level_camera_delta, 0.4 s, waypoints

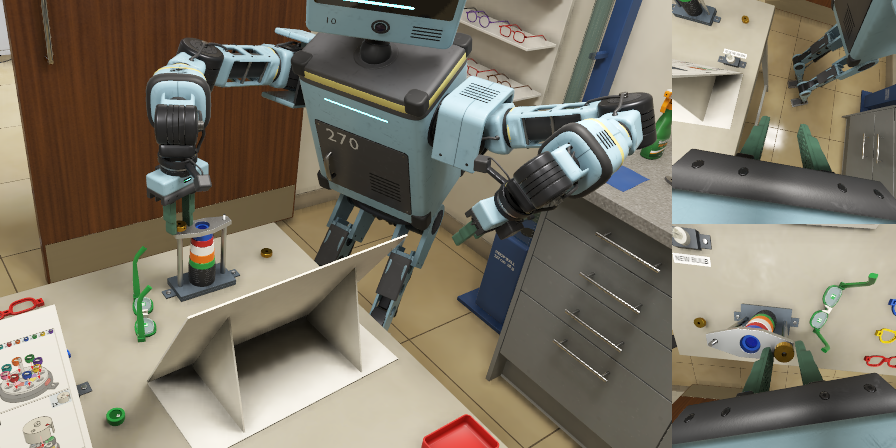R -218 721 1066, 1 100 1, -58 2 -82, 32. L 324 653 1019, -31 84 44, 81 0 58, 40. Base. Camera 888, 6 54 84, 99 -12 0

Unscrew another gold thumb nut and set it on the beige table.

R501500500499408498480 L500500500
